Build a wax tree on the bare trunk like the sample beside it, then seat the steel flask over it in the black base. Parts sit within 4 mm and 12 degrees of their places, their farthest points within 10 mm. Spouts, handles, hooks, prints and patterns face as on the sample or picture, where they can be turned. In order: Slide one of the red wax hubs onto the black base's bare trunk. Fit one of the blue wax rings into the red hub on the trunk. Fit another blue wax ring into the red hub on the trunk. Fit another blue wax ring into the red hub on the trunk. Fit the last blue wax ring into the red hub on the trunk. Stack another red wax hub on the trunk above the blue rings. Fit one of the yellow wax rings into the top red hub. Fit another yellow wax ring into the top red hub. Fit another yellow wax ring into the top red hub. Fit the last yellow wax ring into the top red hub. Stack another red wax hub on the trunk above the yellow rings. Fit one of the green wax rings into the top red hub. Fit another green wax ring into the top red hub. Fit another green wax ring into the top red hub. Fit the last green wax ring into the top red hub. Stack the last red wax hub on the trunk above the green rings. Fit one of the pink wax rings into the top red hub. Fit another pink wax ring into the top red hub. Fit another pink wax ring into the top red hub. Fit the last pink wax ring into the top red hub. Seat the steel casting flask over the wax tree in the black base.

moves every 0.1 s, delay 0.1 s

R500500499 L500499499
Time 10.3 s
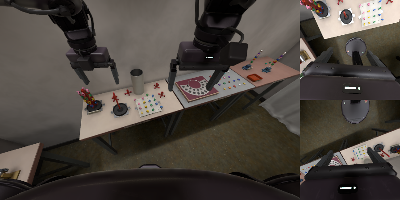C552 R530561308500600500400500498110e591494262 L452573328500600500600500502110e407497265

R500497499 L500497499
R500490499e499491501 L500490499e501491502
R500481498e499482501 L500482498e501482502
R500476498e498477501 L501476498e502478501
R500475498e497478500 L501475498e503478501
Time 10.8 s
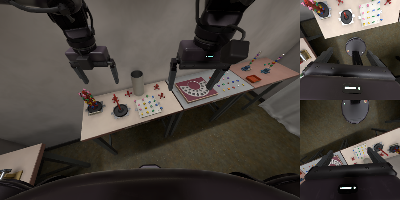C552 R530560307500600500400500498110e591494261 L451572328500600500600500502110e407497265

R500477498e498479501 L500476499e503479502
R501482499e500481503 L500481499e501481503
R501489499e502484504 L500489499e499484504
hold
hold
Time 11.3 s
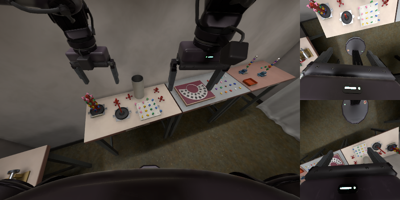C552 R530562308500600500400500498110e592495262 L451574328500600500600500502110e407497266

hold
hold
hold
B502500502
R500499499 B508500511
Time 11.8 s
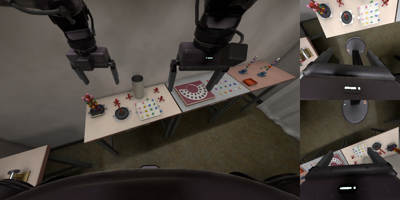C552 R530561307500600500400500498110e591494262 L451573328500600500600500502110e407497266

B516500524
B525500537
B533500548
B540501557
B544501564
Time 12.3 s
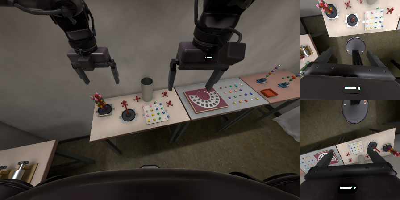C552 R530562308500600500400500498110e591494258 L451574329500600500600500502110e408497266

B546502567
B546502568
B545502567
B542501562
B538501555
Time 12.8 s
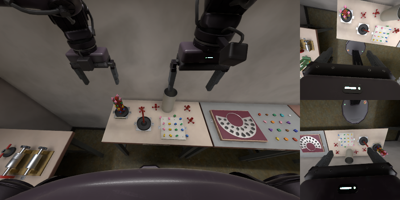C552 R530561307500600500400500498110e591494261 L451574327500600500600500502110e407497265

B532501546
B524500535
B515500522
B506500510
hold
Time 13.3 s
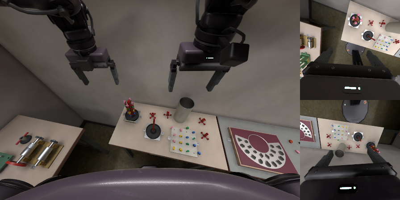C553 R530561306500600500400500498110e592494260 L452573327501600500600499502110e407497263

hold
hold
hold
L500501503
hold
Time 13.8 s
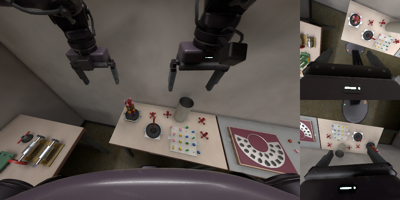C552 R530561308500600500400500498110e591494262 L451573328500600500600500502110e407497266

hold
hold
hold
R500503500499496500460 L498503496500502500500
R499508504498491500460 L495509496500505500500
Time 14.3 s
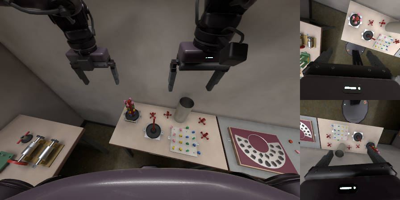C552 R530562308500600499400500496110e591495263 L451574327500600500600500500110e406498266

R497515509497483499460 L490516493500510500500
R496521512496476499500 L486522488500515500500
R496527514495471499460e483500518 L481528484500520500500e476517498
R498530516495468498460e478499519 L478532482500523500500e474521497
R499531518496467497463e473500521 L480530482500521500500
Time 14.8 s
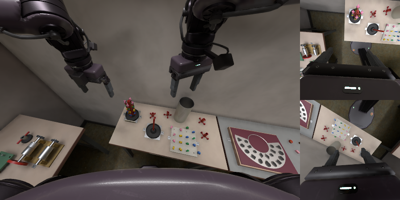C552 R529575315504600492413500451070e584495270 L443587321500600500595500470110e395505263

R501532520496467496500e471501522 L485524485500517501500e482516497
R504534522496466496500e470503522 L491516490500512501500e486515501
R506535524497466496500e474508524 L495510494500507500500e491512502
R507535525498467496500e478513526 L499504496
R508536526499467496500e481517527 L501500498
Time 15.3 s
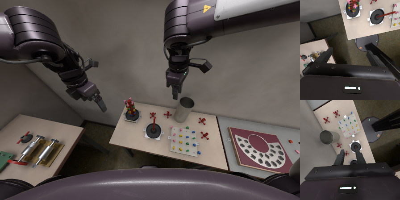C552 R531596330520598492465500406034e570498283 L438596316500600500587500451110e389512261

R509537526499466495500e484520526
R510538527500466495500e488523526
R509538528501467496500e493526525
R508538528501466496500e499530525
R507539527502466496500e504534524
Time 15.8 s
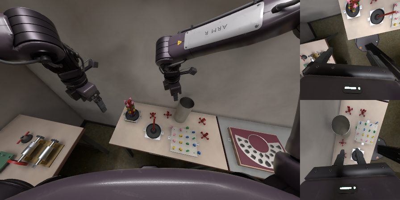C552 R535615344528596506523499403034e564511297 L438596316500600500587500451110e389512261

R506539526503467496500e508536522
R503539524503467496500e510537520
R499539522503466497500e512538517
R494540519504466497500e513540514
R489540516506466497500e512542512
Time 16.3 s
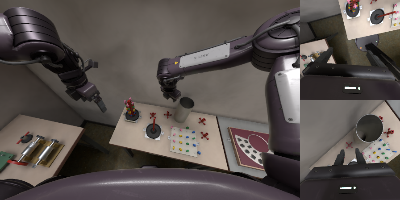C552 R534638357524593528577499436034e570531306 L438596316500600500587500451110e388512261

R481539512507467497500e511541509
R475539508507467498500e510543507
R469537503508467499500e507539505
R466535499510467499500e508538502
R466532496510467500500e512536499
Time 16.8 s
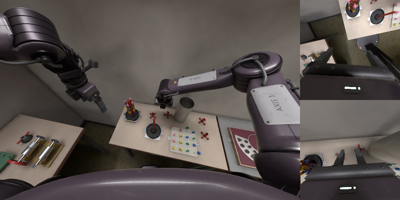C552 R518661361501586551600499500034e574552310 L438596316500600500587500451110e388512261

R469529495509468502500e517533495
R475525495509468503500e523531491
R481522495508467504500e523528489
R488518497507468505500e524525487
R492513499507471505500e522523486
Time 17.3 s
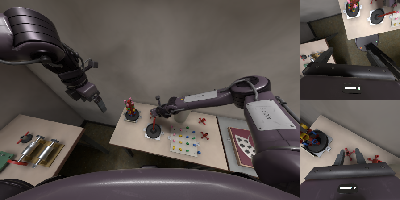C552 R506675359464577552582499557034e585568305 L438596316500600500587500451110e388512261

R496508498505478504500e516519488
R499503499503486503500e511513491
R501501500501493502500 L500500498
hold
hold
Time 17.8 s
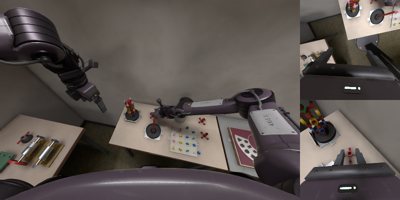C552 R505677359452574547570500571034e590574301 L438596316500600500587500451110e388512261

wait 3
R501498499 L501499498
hold
L501498498
hold
hold
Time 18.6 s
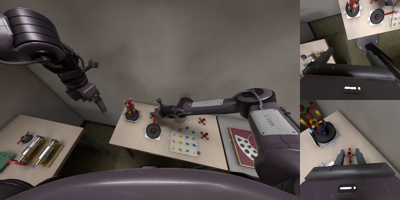C552 R506677359453574547571500571034e590574301 L438596316500600500587500451110e388512261

hold
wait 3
R499504499
R497510499
R497515499
R497518499
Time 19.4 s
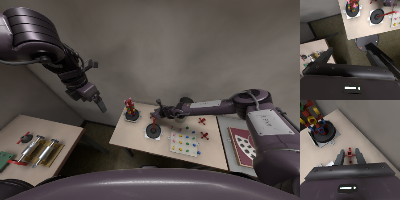C552 R504682359453574547571500571034e588577302 L438596316500600500587500451110e388512261

R499517499
R500513499
R501506499
hold
hold
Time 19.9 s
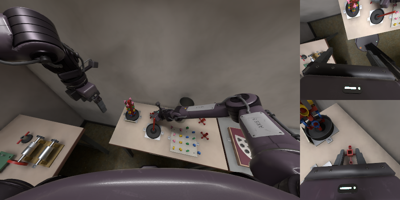C552 R504687359453574547571500571034e585581301 L438596316500600500587500451110e388512261

R501499499500500500480
hold
hold
R500499499
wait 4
R501494499
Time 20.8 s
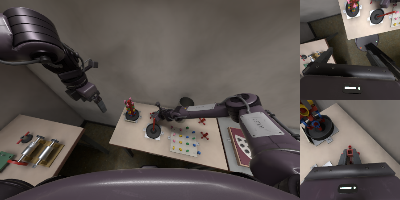C552 R504687359453574547571500571017e585581301 L438596316500600500587500451110e388512261

R501489499
R504479495499497499500
R507471489498493498500
R512462482499491498500e527476492
R517456475499489498500e536474484
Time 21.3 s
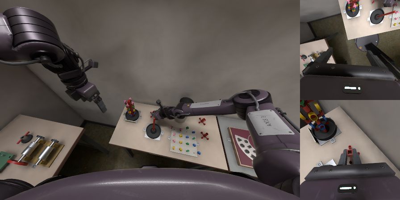C552 R507674355451576542564500577017e594572300 L438596316500600500587500451110e388512261

R520453472499488499500e535471481 L501499498
R519453471500488500500e533469478
R517454469500487502500
R515454469500487502500
R510453468501486502500
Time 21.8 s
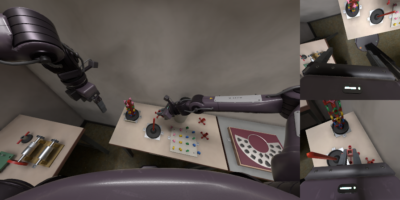C552 R516651341443576531547500588017e613556286 L438596316500600500587500451110e388512261

R504454466501485502500e523490469
R499460464500485502500
R495469465499486501500
R494482472499490500500
R496494480500494499500
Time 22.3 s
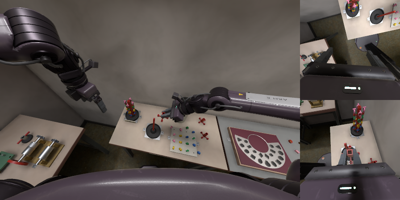C552 R516630322434574515522500598017e621552274 L438596316500600500587500451110e388512262

R498499489
hold
hold
R500500499
hold
hold
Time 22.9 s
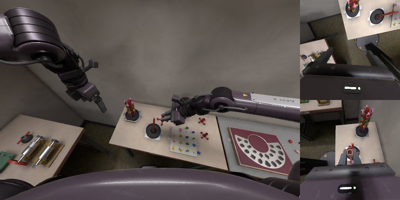C552 R516630319435574513520500598017e622552273 L438596316500600500587500451110e388512262

hold
R499500499
hold
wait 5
R495500501
R490500503
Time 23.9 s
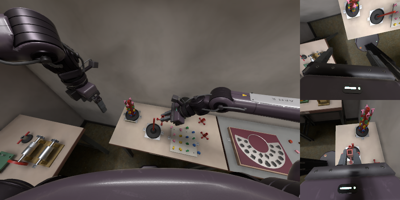C552 R514630320435574514520500598017e621552274 L438596316500600500587500451110e388512262

R486500505
R484501507
R482501508
R483501507499500500500
R488502504e488497515
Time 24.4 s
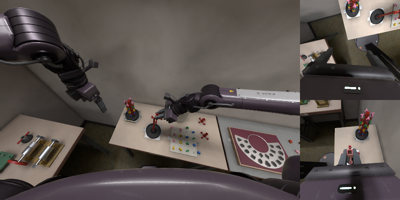C552 R506631324435575513520500598017e615552283 L438596316500600500587500451110e388512261

R493504502
R498505500
R500506499
R500507499
R500507499
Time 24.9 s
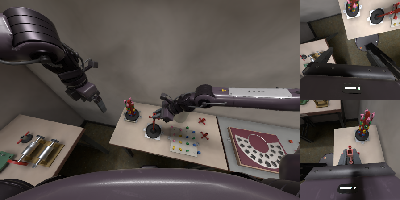C552 R504634325435575513520501598017e612552286 L438596316500600500587500451110e388512261

R501508499
R501509499
R500514498
R500520498
R500525499
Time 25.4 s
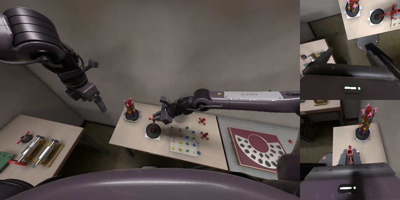C552 R504642324435575513520501598017e611556288 L438596316500600500587500451110e388512261

R500527499
R500528499
R501528498
R501527498e490512508
R500527499
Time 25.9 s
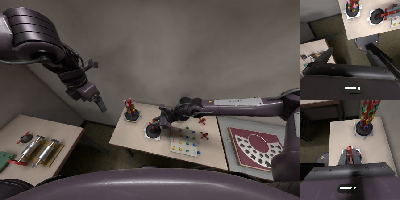C552 R504657324435575513520501598017e608563291 L438596316500600500587500451110e388512261

R500528499
R500528498
R501527498
R501526498
R500523498
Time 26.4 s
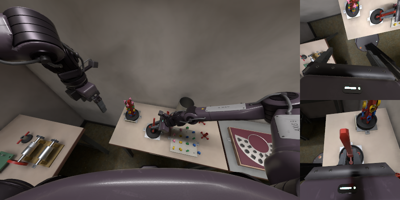C552 R504673324435575513520500598017e603571293 L438596316500600500587500451110e388512261

R500518498
R500512498
R500507498
R500503498
hold
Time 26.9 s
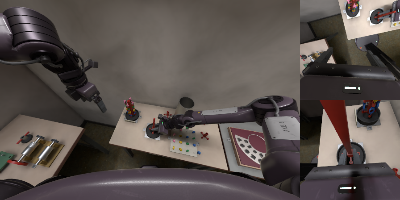C552 R504679324435575513520500598017e601575294 L438596316500600500587500451110e388512261

hold
R500500498500500500517
hold
hold
hold
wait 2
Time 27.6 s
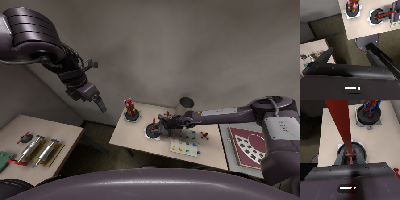C552 R504679324435575513520500598034e601575294 L438596316500600500587500451110e388512261

hold
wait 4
R504495499
R508490499501501499500
R512487498500505498500
R515486497499510496500e516496487
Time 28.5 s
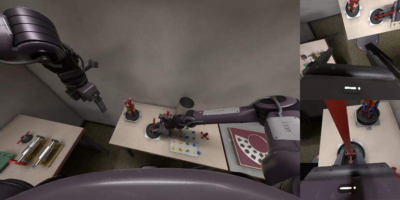C552 R507676324436576515523500597034e604573292 L438596316500600500587500451110e388512261

R523483496499518493500
R532481494498524490495
R541482493496528488500
R548487492494531488500
R553494491493532488500
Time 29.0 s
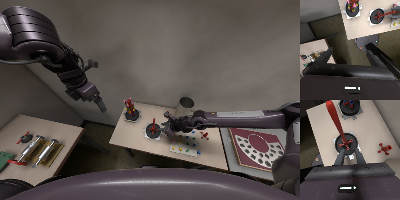C552 R526667321463587534564497577029e616567281 L438596316500600500587500451110e388512261

R557500488492531489500
R558506485491531490500
R557510483490531491500e506496492
R554513479489531492500e504498495
R551515475488531493500e503500496
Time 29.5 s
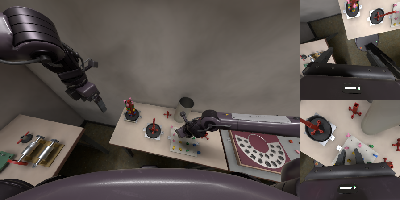C552 R556670313498596528595493529029e621565273 L438596316500600500587500451110e388512262

R544514472487531494500e500503499
R537513470486532496500e499501502
R529511470485532498500e499503501
R523509470485531500500e500503498
R517508471485531501500
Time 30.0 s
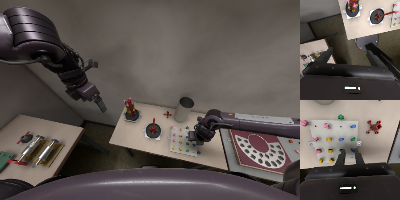C552 R574676299512599501597488478029e622566271 L438596316500600500587500451110e388512261

R512506473485530503500
R507505477486529505500
R504505482488527506500
R502505488492520505500
R500503494496512503500
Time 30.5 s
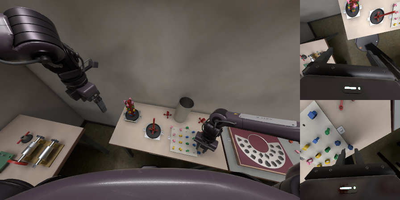C552 R579680287495596472572484433029e624567266 L438596316500600500587500451110e388512262

R499501497498506501500
R499500499
hold
hold
hold
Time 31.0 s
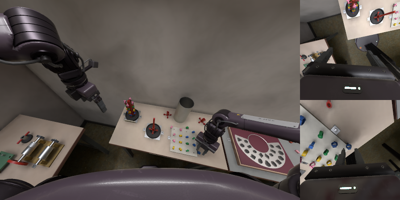C552 R579681286493595471569483429029e624567266 L438596316500600500587500451110e388512262

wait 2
R501503499500499500500
R502508499
R502513500
R501515500
R501513499500499501500
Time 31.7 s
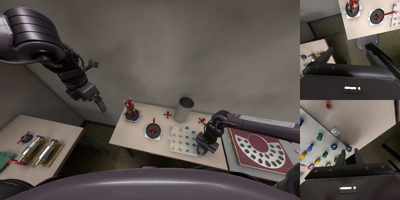C552 R580686287493595470569483430029e622569268 L438596316500600500587500451110e388512262

R500510499
R499505498500500500500
R499501499
hold
R500499500500500500492
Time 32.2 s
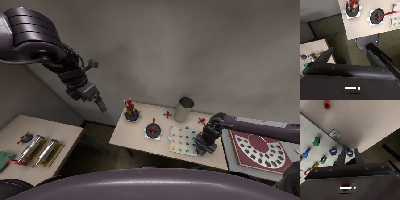C552 R580689286493595470570483430029e622571269 L438596316500600500587500451110e388512262

hold
hold
hold
hold
hold
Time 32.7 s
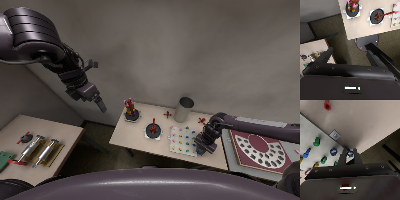C552 R580689287493595470570483430021e622571269 L438596316500600500587500451110e388512262

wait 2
R499492499500501499500
R498483499
R496470501
R491460503501500499500e505484495
R481458510501499499500
